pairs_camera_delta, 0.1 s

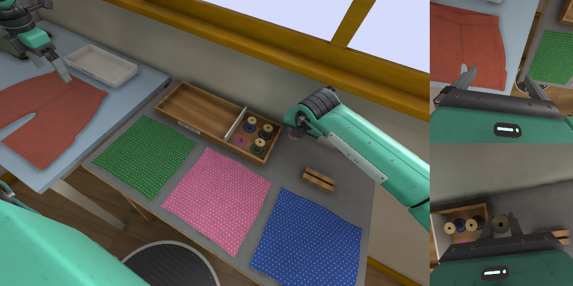R 276 -41 674, 15 21 97, 87 44 -23, 32. L -477 -213 581, -6 56 83, 86 45 -24, 110. Base. Camera 609, 6 -56 -83

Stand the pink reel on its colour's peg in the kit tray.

R: position x=-53 y=-5 z=-2 rotation rx=-0.1 ry=-0.1 rz=+0.0 grip=-32 | L: position x=+0 y=+0 z=+0 rotation rx=+0.1 ry=+0.0 rz=+0.0 | base forward=+0 left=+0 turn_left=+0.0
